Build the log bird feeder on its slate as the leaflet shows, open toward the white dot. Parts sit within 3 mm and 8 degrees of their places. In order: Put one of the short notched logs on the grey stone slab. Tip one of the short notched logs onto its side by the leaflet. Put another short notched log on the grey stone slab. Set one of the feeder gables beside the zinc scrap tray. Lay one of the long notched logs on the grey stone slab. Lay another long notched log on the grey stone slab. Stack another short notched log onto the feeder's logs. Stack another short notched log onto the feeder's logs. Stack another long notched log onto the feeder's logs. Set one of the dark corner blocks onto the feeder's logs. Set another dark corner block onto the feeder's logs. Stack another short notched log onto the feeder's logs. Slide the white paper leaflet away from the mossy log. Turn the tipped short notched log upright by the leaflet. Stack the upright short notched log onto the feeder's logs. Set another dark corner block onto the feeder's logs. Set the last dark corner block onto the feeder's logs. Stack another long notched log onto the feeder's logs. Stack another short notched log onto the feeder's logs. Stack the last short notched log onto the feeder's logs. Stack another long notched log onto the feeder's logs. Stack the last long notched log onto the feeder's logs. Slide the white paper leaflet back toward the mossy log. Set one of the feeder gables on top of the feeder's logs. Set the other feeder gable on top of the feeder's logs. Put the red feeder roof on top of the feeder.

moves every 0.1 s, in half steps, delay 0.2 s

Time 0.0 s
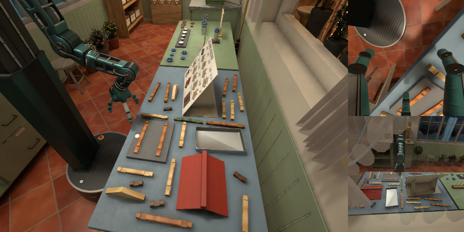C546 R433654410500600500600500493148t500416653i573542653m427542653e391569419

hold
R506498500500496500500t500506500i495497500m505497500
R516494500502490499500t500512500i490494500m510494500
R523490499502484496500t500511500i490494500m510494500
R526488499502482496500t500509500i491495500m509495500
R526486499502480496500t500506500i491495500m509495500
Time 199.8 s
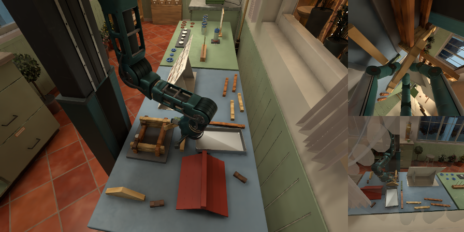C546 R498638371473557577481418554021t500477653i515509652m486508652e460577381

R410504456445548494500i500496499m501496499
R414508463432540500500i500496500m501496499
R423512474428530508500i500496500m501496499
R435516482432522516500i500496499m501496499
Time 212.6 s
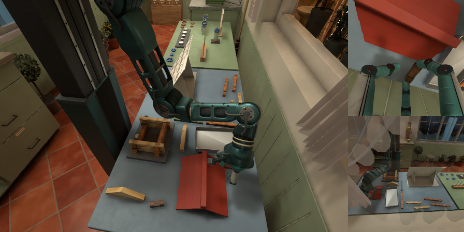C546 R543644321502600504513495599046t500477649i531518652m470518652e487602365

R444470511481422503500
R438470511479430503500
R438472508482448500500
R446478507486466499500
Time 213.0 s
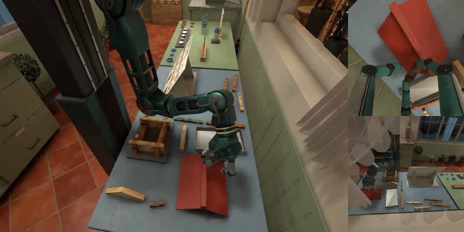C546 R532638323501600491458508590046t500477649i531518652m470518652e470606373

R464488504493484501500
R483496501
R494498500
hold
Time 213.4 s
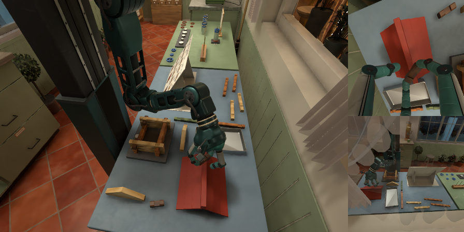C546 R523634323503599485444514582046t500477649i531518652m470518652e461606379

hold
hold
B499500503
B495500509
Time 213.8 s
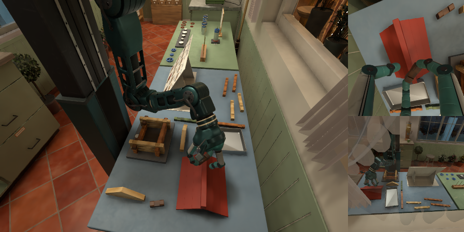C546 R523634323502599485444514582046t500477649i531518652m470518652e461606379

B490500518
B486500527
R497498503 B482499536
B477499545
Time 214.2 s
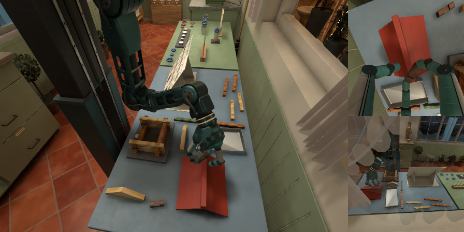C546 R522634327503599485441514579046t500477649i531518652m470518652e457606380

B473499551
B469498558
B466498565
R498500501502498499500 B464498569
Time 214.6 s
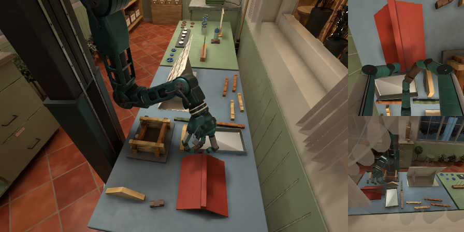C546 R518634341505599486430514570046t500477649i531518652m470518652e446606383

B461497573
B459497579
B457497582
B456496583
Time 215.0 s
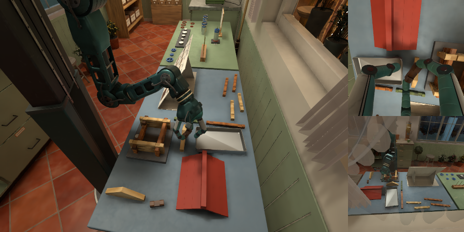C546 R509634359508599488416514552046t500477649i531518652m470518652e429606384

B455496585
B455496584
B456496583
B457496582
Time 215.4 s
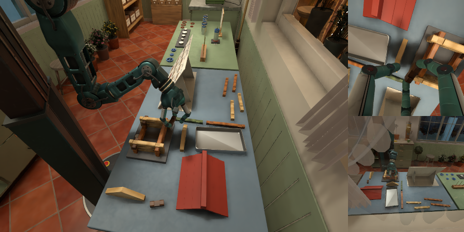C546 R493634377511599490406514530046t500477649i531518652m470518652e410606381

B458497579
B459497575
B462497572
B464497568
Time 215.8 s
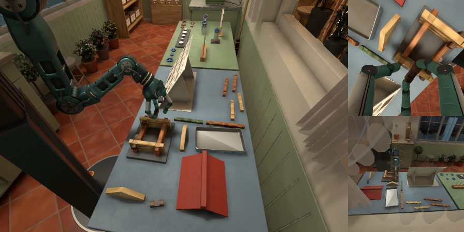C546 R475634389513599493401514507046t500477649i531518652m470518652e393606374

B468498560
B471498554
B475498548
B479498540
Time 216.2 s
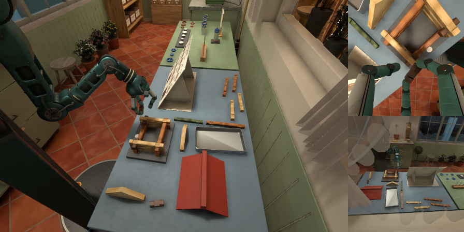C546 R458634395514599496402514488046t500477649i531518652m470518652e380606366

B483499531
R503500500 B487499523
B492499516
R503502500500502500500 B497499508
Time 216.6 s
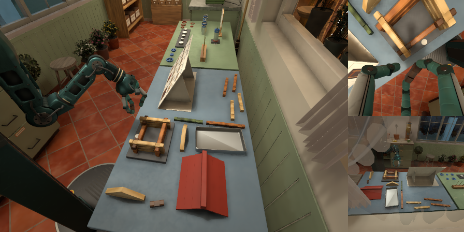C546 R449634397515599497403514479046t500477649i531518652m470518652e375606360

B499499502
B500499499
B500499496
R499498498 B499499493
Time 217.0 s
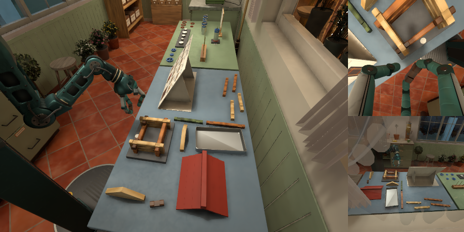C546 R449635397515599497403514479046t500477649i531518652m470518652e374606359

B498499490
B498499486
B499499484
B499499484
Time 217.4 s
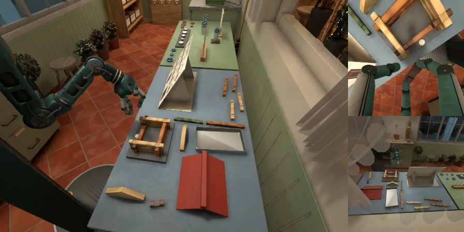C546 R450634394515599497403514481046t500477649i531518652m470518652e374606359

B498499483
B496499479
R500500497 B496499475
B495499473
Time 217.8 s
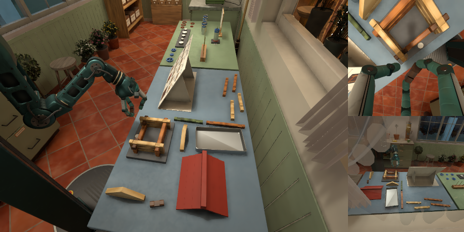C546 R451634392514599496402514484046t500477649i531518652m470518652e375606358

B495499472
R500500500 B496499472
B499499480
B500499487
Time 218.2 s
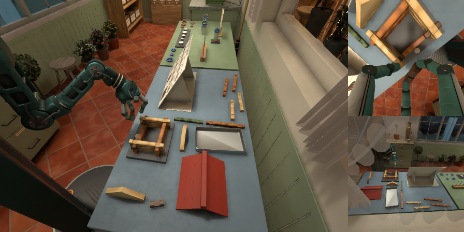C546 R453634384514599496401514491046t500477649i531518652m470518652e374606356

R501500504 B501499491
B501499495
B501499498
hold
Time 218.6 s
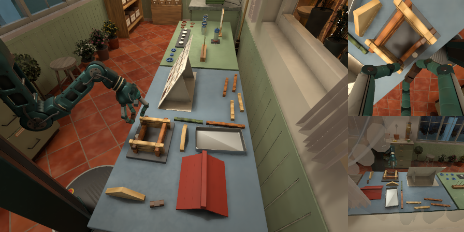C546 R454634382514599495401514494046t500477649i531518652m470518652e375606356

B500499499
B499499497
B499499494
B499499490
